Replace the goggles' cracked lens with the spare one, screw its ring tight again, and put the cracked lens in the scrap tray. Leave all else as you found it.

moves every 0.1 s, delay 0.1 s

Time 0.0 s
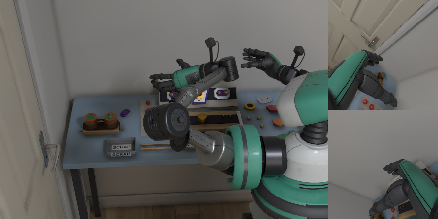C539 R573698562403505523524510597096t515488623i521606624m504606625r487607622l472604602e681744537 L503694538444529578576479562096t515512623i521394624m504394625r487393622l472396602e502675449

hold
R500497499e493507498 L500497499
R500490498e480516492 L500490498e503488496
R500481498e471517485 L500481498501500500500e505477494
R500473498501500500500e468511481 L500474497e506469494
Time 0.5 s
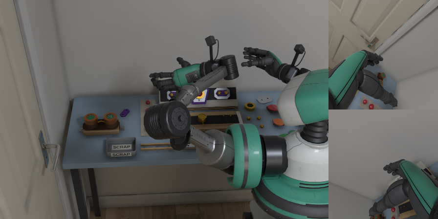C539 R573695562403505523523510597096t515488623i521606624m504606625r487607622l472604602e677747536 L503691537444529578576479562096t515512623i521394624m504394625r487393622l472396602e502674449

R500470498e467504480 L500470498e506467495
R500473499e471498481 L501472499e505468496
R500477501e477494482 L500475501e504470498
R500479502e481492483 L500478501e504471499
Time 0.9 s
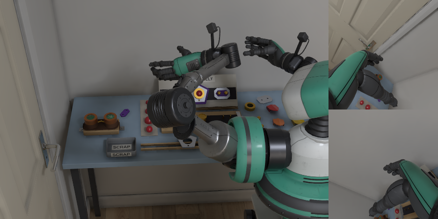C539 R573683561403505523523509597096t515488623i521606624m504606625r487607622l472604602e665749529 L503680537444528578575479562096t515512623i521394624m504394625r487393622l472396602e505661446

R500479502e481492483 L500479501e504472499
R500480501e479492482 L500479501e504472499
R500482501499501500500e477493479 L500481501e503473500
R500487501e478496475 L500486501499500500500e503473502
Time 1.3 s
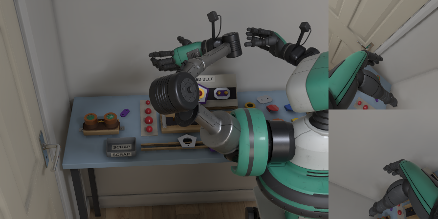C539 R573674562403505523523510597096t515488623i521606624m504606625r487607622l472604602e654745520 L503670537444528578575479562096t515512623i521394624m504394625r487393622l472396602e507647446

R500495502e479502478 L500494502e502482502
Re486505487
hold
hold
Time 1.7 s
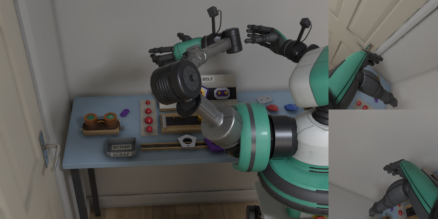C539 R573673562403505523524510597096t515488623i521606624m504606625r487607622l472604602e649746514 L503669538444529577575479562096t515512623i521394624m504394625r487393622l472396602e507642447

hold
hold
B502504500
B508514501
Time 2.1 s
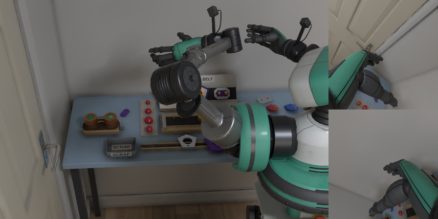C539 R573673562403505524524510597096t515488623i521606624m504606625r487607622l472604602e648746514 L503668538444529578575479562096t515512623i521394624m504394625r487393622l472396602e507643447

B517528503
B525540504
B528546504
B527545504
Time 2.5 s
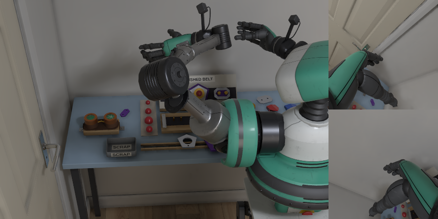C539 R558673570403505523523510597096t515488623i521606624m504606625r487607622l472604602e634746523 L488668545443529577575479563096t515512623i521394624m504394625r487393622l472396602e493643454

L499500500 B522536504
B513522502
hold
hold
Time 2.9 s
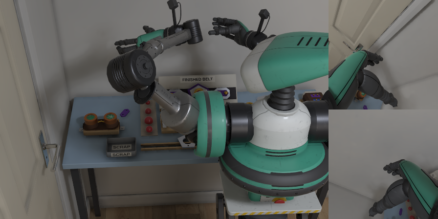C539 R544674577403505522522510597096t515488623i521606624m504606625r487607622l472604602e623746529 L474670552443530577574479564096t515512623i521394624m504394625r487393622l472396602e483643459

hold
hold
hold
hold
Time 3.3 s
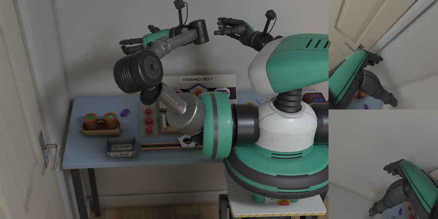C539 R548673575403504522522510597096t515488623i521606624m504606625r487607622l472604602e623746528 L478668549443528577575479563096t515512623i521394624m504394625r487393622l472396602e483643459

hold
hold
hold
hold
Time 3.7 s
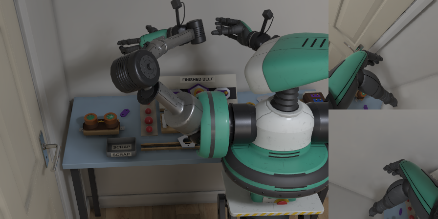C539 R547673576403505522522510597096t515488623i521606624m504606625r487607622l472604602e623746529 L477668550443529577574479563096t515512623i521394624m504394625r487393622l472396602e483643459

hold
Lr500501500
Li501500500m501500500r500518501l500505503
Li502500500r501547490l503533506
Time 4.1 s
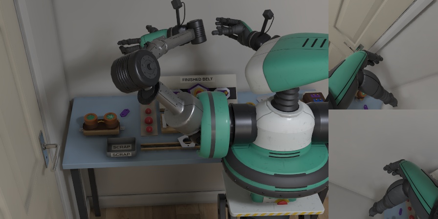C539 R547673576403505522522510597096t515488623i521606624m504606625r487607622l472604602e623746529 L477669550443529577574479563096t515512623i521394624m504394625r487395622l472396602e483643459

Li502500500m502500500r502562461l507560489
Lr502542450l507556459
Lr501516460l502527455
Lr501502485l500504471
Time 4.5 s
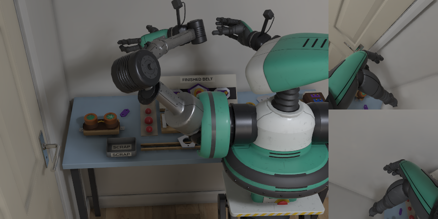C539 R547673576403505522522510597096t515488623i521606624m504606625r487607622l472604602e623746529 L477669550443529577574479563096t515512623i523395624m506394625r489459578l478462578e483643459

Ll500499493
L500500500t500498501i500505501m500502500r500500496l501500496
R504500500498500499500e503498503 L499501503501500498500t500493501i500511501m500508500
R509501500495500499500e508495507 L497503506502500495500t500489501i500514501m500512500
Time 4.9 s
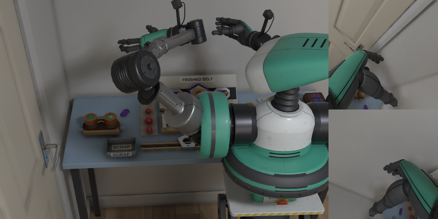C539 R547673576403505522522510597096t515488623i521606624m504606625r487607622l472604602e623746529 L477669550443529577574479563096t515511623i523398625m506395625r490460568l479461561e483643459

R518502501491501498500e514490513 L495505512503500490500t500488501i501511500m500512500r500500499
R525503502487501496500e518485516 L493508517504501486500t500490500i501504500m500505500
R531503502483501495500e523480520 L492510522505501483500t500495500i500502500m500505500
R534503502481500495500e528476521 L490511524506500482500i500501500m500502500
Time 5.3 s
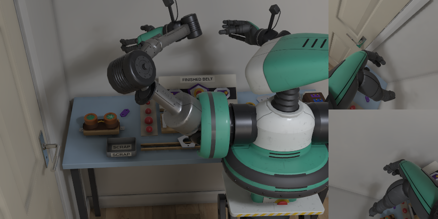C539 R556674576403513522524526593096t515488623i521606624m504606625r487607622l472604602e630740535 L474672557449534579569463561072t515496624i524411626m506408625r490460566l479461559e478646462

R535504502481501494500e532475520 L490512524506500481500t500490501i499507500m500507500r500499498l500500499
R536504503481501494500e533474517 L490511524506500481500t500499500i500499500m500501500r500499500l500500501
R536504503481501494500e534473514 L490511524507501481500t500492500i500503500m500504500r500500499l500500499
R536504502480500494500e534474511 L490513523507500481500t500504499i500497500m500499500r500500501l500500501
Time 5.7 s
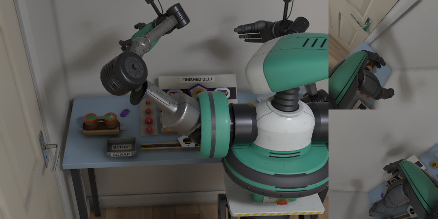C539 R569677577405524519528545585096t515488623i521606624m504606625r487607622l472604602e640733540 L471676565457540581558443558065t515492625i523413626m506412625r490459565l479461559e474650466

R535504502480500494500e534474508 L490513523507500481500i500499500
R535504502481501494500e535475504 L490513523507500481500
R533504503482501495500e532478502 L491513523507500481500
R530503503483500495500e527480500 L491512523508500481500
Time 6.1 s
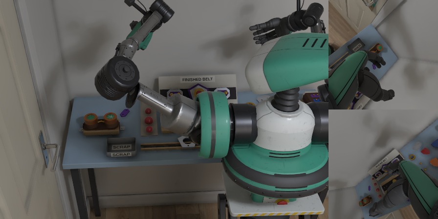C539 R583679578407535512534564569096t515488623i521606624m504606625r487607622l472604602e654723543 L468682575468542585540425552068t515495624i524412626m506412625r490459566l478461560e469656471

R522503502487500496500e521486499 L491513522508500481500
R515501501492500497500e514489499 L490513522508500481500
R507502500496500499500e508495499 L490515521508499482500
L490514520508499482500
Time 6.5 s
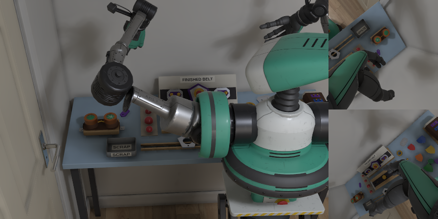C539 R592680578409541506537573558096t515488623i521606624m504606625r487607622l472604602e662717543 L465687584478540589517412544068t515495624i524412626m506412625r490459566l478461560e465663474

L491514520508499482500
L491515519508499482500
L491515519509498482500
L492515518510498482500
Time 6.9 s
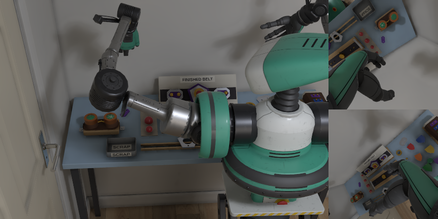C539 R592680578409541506536573558096t515488623i521606624m504606625r487607622l472604602e663716543 L461693593485535593493406534068t515495624i524412626m506412625r490459566l478461560e462670477

L492516517510498482500
L492516516509498482500
L492516515509497482500
L493516514510497483500
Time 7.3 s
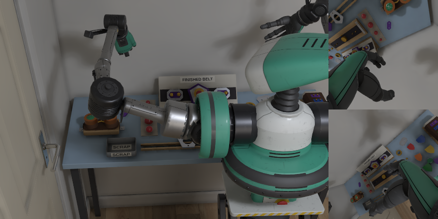C539 R592680578409541506536573558096t515488623i521606624m504606625r487607622l472604602e663716543 L458699600489526596468408521068t515495624i524412626m506412625r490459566l478461560e459679479

L493516513511496483500
L493516512510496483500
L494516511510495483500
L495516510510495484500
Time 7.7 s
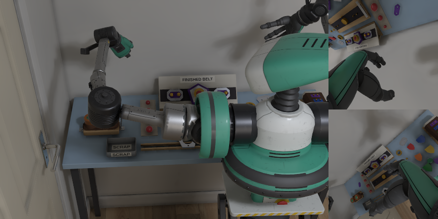C539 R592680578409541506536573558096t515488623i521606624m504606625r487607622l472604602e663716543 L455706606488514598443418505068t515495624i524412626m506412625r490459566l478461560e457688479

L495516508511494484500
L495516507511494484500
L496516506510493484500
L496516505510492484500
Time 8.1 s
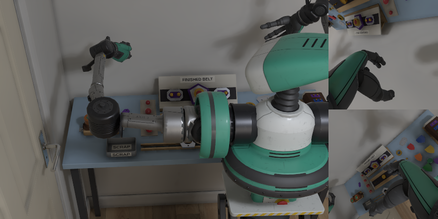C539 R592680578409541506536573558096t515488623i521606624m504606625r487607622l472604602e663716543 L453711609482504598429431490068t515495624i524412626m506412625r490459566l478461560e456695478

L497516504510492484500
L498516503510492485500
L498514502510491485500
L499515501510491485500
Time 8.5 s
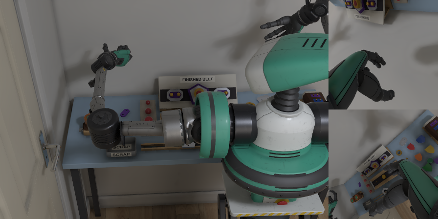C539 R592680578409541506536573558096t515488623i521606624m504606625r487607622l472604602e663716543 L451717610470497595418450473068t515495624i524412626m506412625r490459566l478461560e457704476

L498515501510491485500
L499514501509490485500
L499514500509489485500
L499514499508489485500
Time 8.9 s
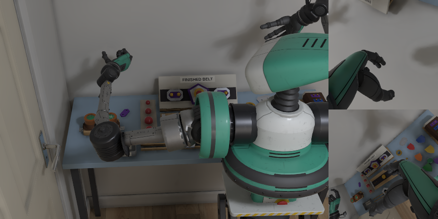C539 R592680578409541506536573558096t515488623i521606624m504606625r487607622l472604602e663716543 L449723610456493590415473456068t515495624i524412626m506412625r490459566l478461560e458716474

L500514499508490485500
L500513498508489485500
L500513497508489485500
L500513497507488485500
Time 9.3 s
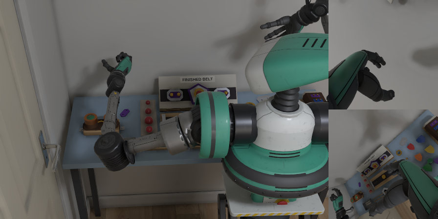C539 R592680578409541506536573558096t515488623i521606624m504606625r487607622l472604602e663716543 L449729609441494581419496441068t515495624i524412626m506412625r490459566l478461560e462725473

L500512497507488485500
L500512496506488485500
L499512495506488485500
L500511495505488484500e512520501
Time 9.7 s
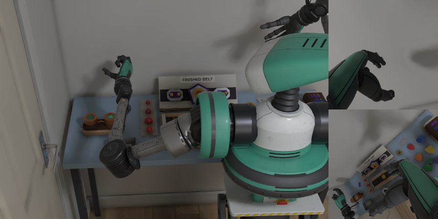C539 R592680578409541506536573558096t515488623i521606624m504606625r487607622l472604602e663716543 L448734607428502570432518429068t515495624i524412626m506412625r490459566l478461560e465733473

L500511495505488484500e512519502
L500510494505488484500
L500510494504488485500
L499510493503488484500
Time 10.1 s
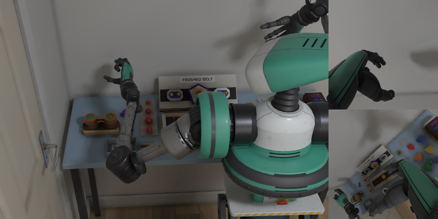C539 R592680578409541506536573558096t515488623i521606624m504606625r487607622l472604602e663716543 L447739605419514557451536421068t515495624i524412626m506412625r490459566l478461560e470740473

L499510493503488484500
L499510493503489484500
L499509493502489484500
L499508493501489483500
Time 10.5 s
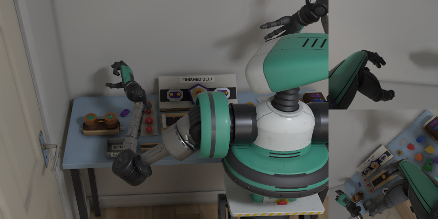C539 R592680578409541506536573558096t515488623i521606624m504606625r487607622l472604602e663716543 L447744602416531545473548416068t515495624i524412626m506412625r490459566l478461560e474745475

L499508492501488483500
L499509492500489483500
L498508491500489483500
L498508491500489482500e506505507
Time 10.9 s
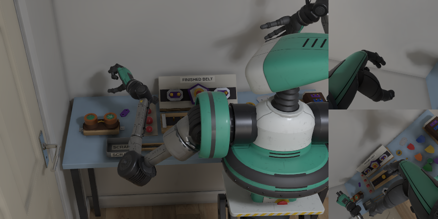C539 R592680578409541506536573558096t515488623i521606624m504606625r487607622l472604602e663716543 L446749598420551532498551414068t515495624i524412626m506412625r490459566l478461560e478749478

L498507491500490482500
L497508491499490482500
L497508491499490482500
L497508491499490482500
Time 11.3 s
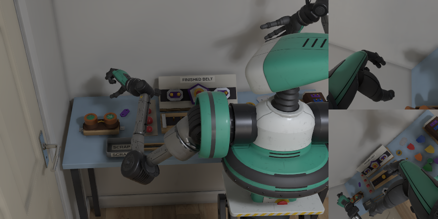C539 R592680578409541506536573558096t515488623i521606624m504606625r487607622l472604602e663716543 L446753594431569521523548415068t515495624i524412626m506412625r490459566l478461560e480751480

L497508490499491482500
L497508490498491482500
L497508490498492482500
L497507490498492482500
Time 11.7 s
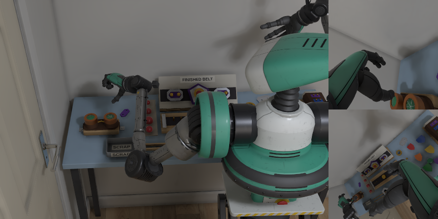C539 R592680578409541506536573558096t515488623i521606624m504606625r487607622l472604602e663716543 L445757590449585511545538419068t515495624i524412626m506412625r490459566l478461560e483753484

L497508489498492481500
L496508489498492481500
L497509489498492481500
L497509489498492482500
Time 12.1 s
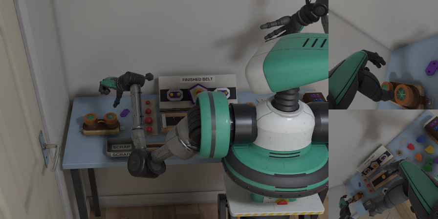C539 R592680578409541506536573558096t515488623i521606624m504606625r487607622l472604602e663716543 L445761585472596505561522424068t515495624i524412626m506412625r490459566l478461560e485754487

L497508489498493483500
L497508490499494484500
L497506492499495487500
L498504494499496491500
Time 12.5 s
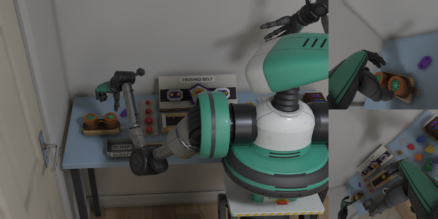C539 R592680578409541506536573558096t515488623i521606624m504606625r487607622l472604602e663716543 L445764581495600501571505430068t515495624i524412626m506412625r490459566l478461560e486754490

L499501497
hold
hold
L501506498t500497500i500499500
L502514497t500492501i500502500m500503500r500500499l501500499
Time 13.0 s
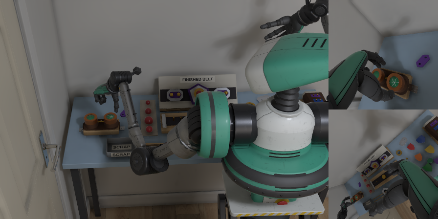C539 R592680578409541506536573558096t515488623i521606624m504606625r487607622l472604602e663716543 L445765580500600500573500432068t515495624i524412626m506412625r490459566l478461560e487754491

L502525497t500498500i500501500m500502500r500501500l501500500
L502531498t500495500i500501500m500502500e505507489
L501528499t500502500i500501500
L500520500t500498500i500502500m500503500
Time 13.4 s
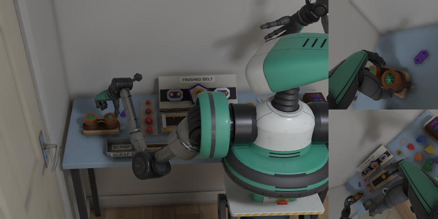C539 R592680578409541506536573558096t515488623i521606624m504606625r487607622l472604602e663716543 L445774579500600500573500432062t515490624i523413626m506414625r490460566l479461560e489757488

L500510500t500495500i500507500m500508500r500499500
L500505500t500490500i500511500m500512500
Lt500496500i500510500m500505500
Lt500502500i500505500m500499500
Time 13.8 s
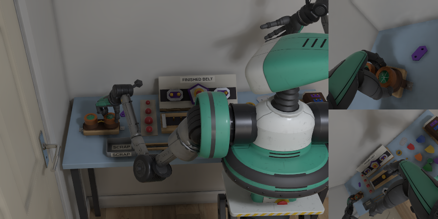C539 R592680578409541506536573558096t515488623i521606624m504606625r487607622l472604602e663716543 L445779579500600500573500432051t515486625i524420626m506420626r490460566l479461560e490758486

Lt500489498i500504499m500506498r500500499l500500499
Lt501475495i499510498m500512497r500500497l500500497
Lt503466491i498515497m500517495
L500499500500498500500r500500497l501500497
L500499500500493500500t503467491i498517497m500519495r500500497l501499497
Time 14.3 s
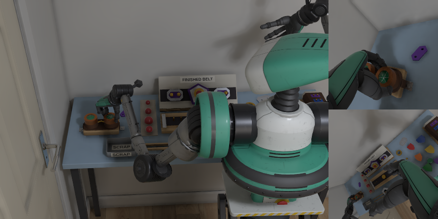C539 R592680578409541506536573558096t515488623i521606624m504606625r487607622l472604602e663716543 L445779579500600500573500432048t515484624i524423625m506421625r490460564l479461557e490758486

L500499500500486500500r500500497
L500499499500479500500r500500497l500500498
L500499499500469500500t507469492i498515497m499518495r500500497l500500498
L500499499500460500500t508472494i498513498m498517496l500500498
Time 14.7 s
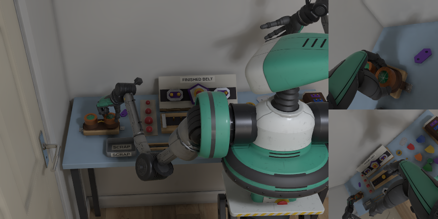C539 R592680578409541506536573558096t515488623i521606624m504606625r487607622l472604602e663716543 L445779579500600500583500444047t512484624i524423625m507421625r490460560l479460554e492758489

L500499498500451500500t504486498i499507499m499509498r500500499l500500499
L501499498500444500500t498500500i500501500m501500500r500500502l500500501
L502499499500443500500i500501500m501499500r500500502
L502499500500447500500
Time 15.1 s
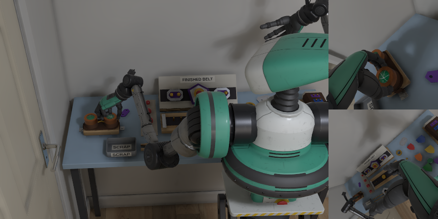C539 R592680578409541506537573558096t515488623i521606624m504606625r487607622l472604602e663716543 L445779579500600500600500504049t516485624i525422626m507420625r490460559l479460553e499757503

L502499499500458500500t498501500i499500500m500499500
L502499499500471500500t499502500i499499500m500498500
L502499499t500509500i499493500m499493500r500500502l500500502
L501499500500502500500t502507500i498493500m499493500l501501502
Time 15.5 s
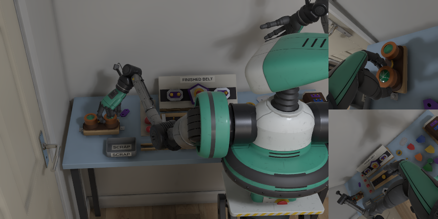C539 R592680578409541506536573558096t515488623i521606624m504606625r487607622l472604602e663716543 L445779579500600500581500559053t512486624i525419626m508418626r490460560l479460554e503748518

L500500500500518500500t503504500i498494499m499496500r500500502l501501503e495512483
L500500499499533500500i499499500m499501500r500500502
L499500499499546500500t501499500i500502500m500503500r500500502l500500502
L500500500500554500500r500500502l500500502
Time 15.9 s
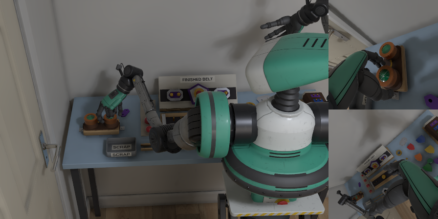C539 R592680578409541506536573558096t515488623i521606624m504606625r487607622l472604602e663716543 L445779579500600500590500543066t514493624i523412625m506412626r491460563l479461557e501751513

L499500500500559500500r500500502
L500500500500561500500e478509450
L499500500500561500500l500500501
L499500500500560499500
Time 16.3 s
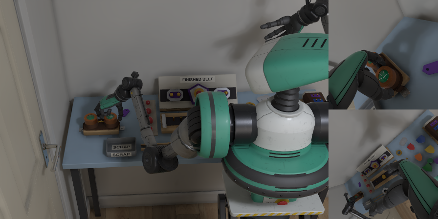C539 R592680578409541506536573558096t515488623i521606624m504606625r487607622l472604602e663716543 L445780579500600499594500466063t514492624i523414626m507414626r491460565l479461559e495758494

L499500500500560499500
L499499500500561499500
L499499500501561499500
L498499500501560499500
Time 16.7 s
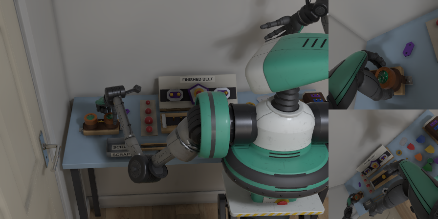C539 R592680578409541506536573558096t515488623i521606624m504606625r487607622l472604602e663716543 L446780579500600498538498408063t514492624i523415626m507414626r491460566l479461559e484754482

L499499501501560499500e478473521
L499499501500561499500
L500499501500558499500t501495500i500505500m500505500
L499498500500552499500i500509500
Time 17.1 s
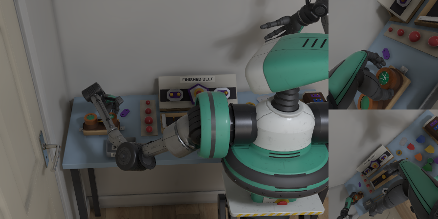C539 R592680578409541506536573558096t515488623i521606624m504606625r487607622l472604602e663716543 L446780579499600499457499410063t514492624i523415626m507414626r491460566l479461559e475743489

L499498499500542499500t501500500i500504500m500505500
L500498499500529499500t500501500i500504500m500505500
L500498499500516500500t500495500m499502500
L500499500500507500500t500484499i500507499m499506498r499499498l500499498
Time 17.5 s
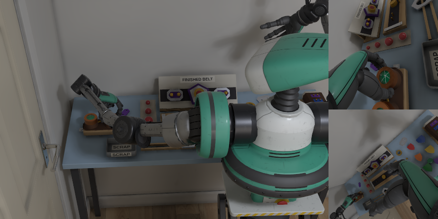C539 R592680578409541506536573558096t515488623i521606624m504606625r487607622l472604602e663716543 L445779579500600500412500452054t516491624i523422626m507421626r491460566l479461559e473729507

L500499500t501472496i499512498m499511497r500500497l501500497
Lt502466492i499516496m500514495r500500497l501500497
Lt501469493i499515497m500512497r500500497l501500497
L501499500500499500500t501472494i499515497m500512497r500500497
